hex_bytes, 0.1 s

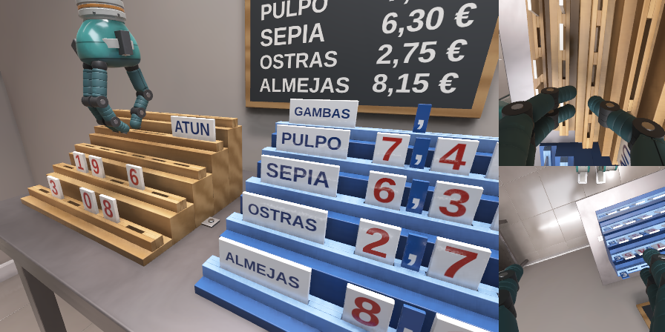R 307 -194 43, 0 100 0, -71 0 71, 126, tips 0 -75 146, 12 74 147, -12 74 147. L -207 59 409, 3 100 6, 49 -7 87, 12, tips 0 15 146, 12 -14 146, -12 -14 146. Base. Head 45 19. Camera 223, 0 32 95, 100 0 0

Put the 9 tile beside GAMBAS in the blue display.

8008008008008008000008008008008008008008008008008EB7978457EC802809E6E800800800800800800800800800800800800800800
